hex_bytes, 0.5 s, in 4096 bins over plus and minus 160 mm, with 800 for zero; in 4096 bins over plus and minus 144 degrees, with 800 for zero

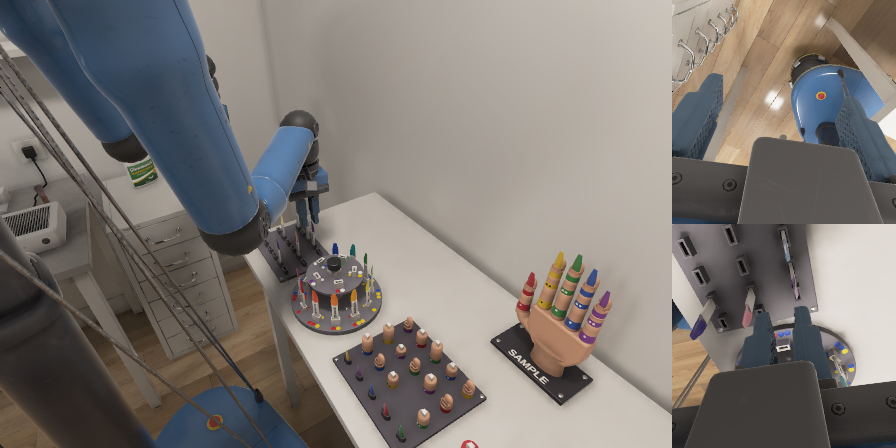R -92 521 760, -1 100 -1, 90 1 43, 18. L -370 461 1068, 0 100 0, 76 0 -65, 94. Base. Camera 634, -3 58 81, 100 5 0

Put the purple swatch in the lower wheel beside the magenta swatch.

8B28729957FF7FC7D8CE4800800800800800800000800800800
